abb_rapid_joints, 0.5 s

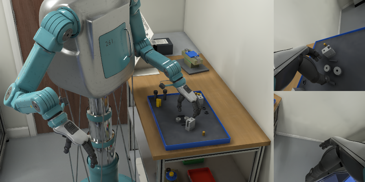R joints -22 29 46 124 53 -83 -15, 287 -482 1093, 0 0 -100, 100 0 0, 96, tips 15 -12 123, 21 106 124, 4 106 125. L joints 1 19 -27 103 -1 -61 30, 399 170 919, 0 0 -100, -100 7 0, 65, tips 15 -6 124, 24 -86 125, 6 -86 125. Torso joints 514. Base. Camera 910 -1150 1888, -44 73 -52, 86 51 -1
T_ROB_R: MoveAbsJ [-22.3,28.9,45.9,123.6,52.8,-82.9,-15.0], vmax, fine, tool0;
T_ROB_R: g_MoveTo 96.0;
T_ROB_R: Set_thumb [15.0,-12.0,123.1];
T_ROB_R: Set_index [21.2,105.6,124.3];
T_ROB_R: Set_middle [4.0,106.3,125.3];
T_ROB_L: MoveAbsJ [0.5,18.6,-27.4,103.1,-1.4,-60.8,29.9], vmax, fine, tool0;
T_ROB_L: g_MoveTo 65.2;
T_ROB_L: Set_thumb [14.7,-6.2,124.2];
T_ROB_L: Set_index [24.3,-86.4,125.1];
T_ROB_L: Set_middle [6.0,-86.3,125.1];
Set_torso [513.9];
Set_base [0.0,0.0,0.0];

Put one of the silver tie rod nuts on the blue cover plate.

T_ROB_L: MoveAbsJ [0.1,17.1,-28.0,96.5,-3.5,-54.6,30.7], vmax, fine, tool0;
T_ROB_L: g_MoveTo 46.4;
T_ROB_L: Set_thumb [14.8,-17.3,124.3];
T_ROB_L: Set_index [23.8,-75.8,125.2];
T_ROB_L: Set_middle [6.0,-76.4,125.2];
Set_base [0.0,0.1,0.0];
